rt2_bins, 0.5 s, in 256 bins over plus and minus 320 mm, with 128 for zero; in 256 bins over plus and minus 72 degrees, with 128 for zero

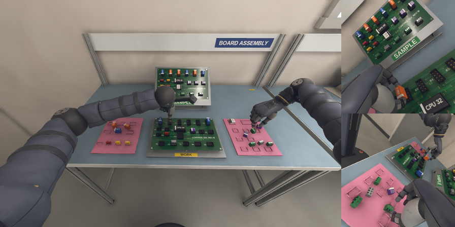R 604 -357 57, 0 1 -100, -27 96 1, 12, tips 15 28 124, 15 66 125, 6 44 74, -10 40 66, -21 39 59. L 592 75 73, -1 0 -100, -99 -12 1, 13, tips 14 -28 124, 15 -67 125, 6 -45 62, -10 -43 56, -22 -42 51. Base. Camera 133 10 516, 73 10 -67, 13 -99 0

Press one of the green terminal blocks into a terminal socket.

0 128 128 124 128 128 128 223 128 128 128 128 128 128 128 128 128 128 128 128 128 128 128 128 128 125 128 128 128 255 128 128 128 128 128 128 128 128 128 128 128 128 128 128 128 128 128 128
